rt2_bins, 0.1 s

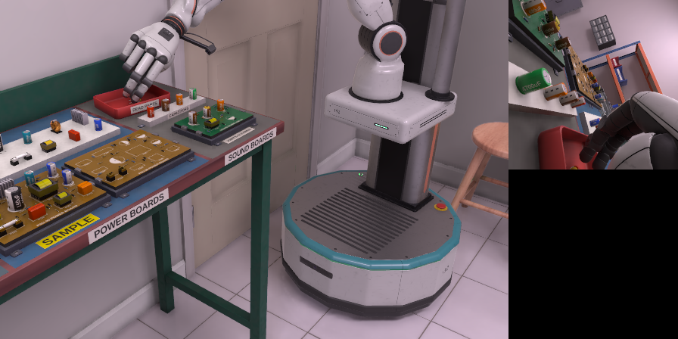R 782 -260 853, 62 -20 -76, 64 69 34, 27, tips 21 41 177, 33 89 178, 9 88 178, -14 57 93, -30 55 84. Camera 1552 881 1377, -64 -60 -48, -69 72 1

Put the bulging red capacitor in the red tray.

0 126 129 135 128 128 128 200 128 128 128 128 128 128 128 128 128 128 128 128 128 128 128
